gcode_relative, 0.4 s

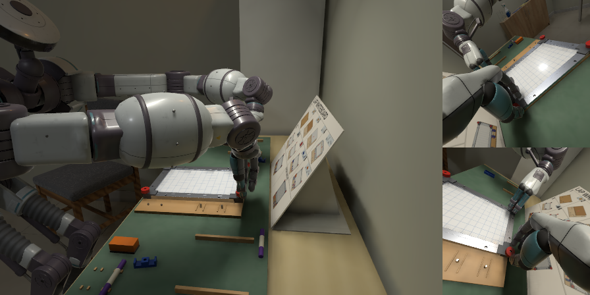R 866 -122 845, 0 2 -100, 22 98 2, 21, tips 21 37 153, 33 78 155, 9 78 154. L 841 76 844, -1 -1 -100, 20 98 -2, 22, tips 23 -36 154, 34 -79 154, 9 -78 154. Base. Camera 932 -871 1242, -16 93 -34, 99 16 -4

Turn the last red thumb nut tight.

T1 G91 G1 X-26.6 Y0.2 Z-0.1 A0.0 B0.0 C0.0 S21.1
T1 M100 (thumb) 0.9 -0.1 0.1
T1 M100 (index) 0.1 1.2 0.0
T1 M100 (middle) 1.0 0.8 -0.1
T2 G91 G1 X26.2 Y-0.8 Z0.0 A0.0 B0.0 C0.0 S21.3
T2 M100 (thumb) -0.3 -1.0 -0.3
T2 M100 (middle) -1.0 -1.8 0.8
